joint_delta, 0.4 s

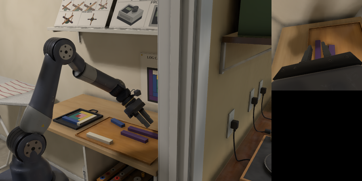R joints 10 34 90 123 -52 103, 531 -230 74, 16 -70 -70, -98 -22 0, 34. Torso joints 438. Base. Camera -360 -835 591, 76 57 -31, 60 -80 -3

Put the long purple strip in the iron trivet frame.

R530572412533433535500 B500500500
